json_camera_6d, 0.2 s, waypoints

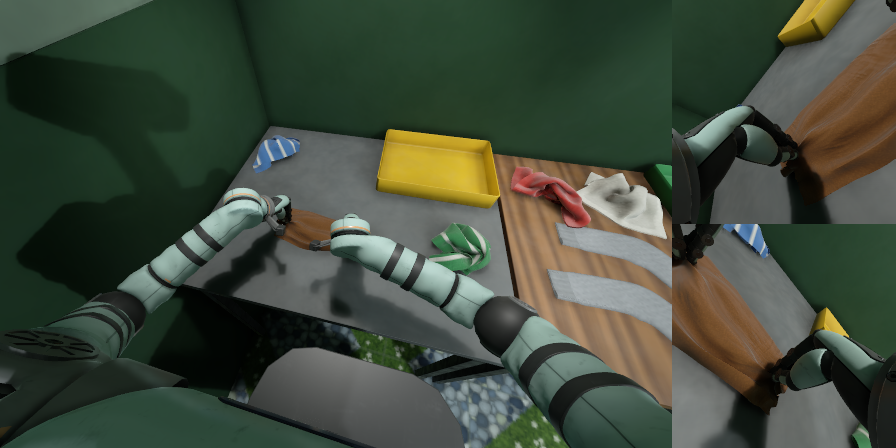R 37 35 673, 4 51 86, 15 -85 50, 0, tips 12 36 104, 18 40 105, 3 39 106. L -143 -17 715, 6 51 86, -34 82 -47, 0, tips 13 -33 105, 18 -41 105, 3 -37 105. Base. Head 14 49. Camera 1382, -2 -58 -81
{"right": {"position": [0.037, 0.035, 0.673], "rotation": [-0.987, -0.113, 0.113, 0.155, -0.853, 0.499], "gripper": 0.000, "thumb": [0.012, 0.036, 0.104], "index": [0.018, 0.040, 0.105], "middle": [0.003, 0.039, 0.106]}, "left": {"position": [-0.143, -0.017, 0.715], "rotation": [0.938, 0.265, -0.223, -0.341, 0.816, -0.467], "gripper": 0.000, "thumb": [0.013, -0.033, 0.105], "index": [0.018, -0.041, 0.105], "middle": [0.003, -0.037, 0.105]}, "base": [0.000, 0.000, 0.000], "head": [0.250, 0.848]}

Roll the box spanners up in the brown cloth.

{"right": {"position": [0.038, 0.029, 0.671], "rotation": [-0.987, -0.113, 0.113, 0.154, -0.853, 0.499], "gripper": 0.000, "thumb": [0.017, 0.067, 0.084], "index": [0.015, 0.017, 0.091], "middle": [0.005, 0.027, 0.098]}, "left": {"position": [-0.143, -0.021, 0.713], "rotation": [0.938, 0.265, -0.223, -0.341, 0.815, -0.468], "gripper": 0.000, "thumb": [0.018, -0.068, 0.085], "index": [0.014, -0.018, 0.091], "middle": [0.005, -0.026, 0.098]}, "base": [0.000, 0.000, 0.000], "head": [0.248, 0.848]}
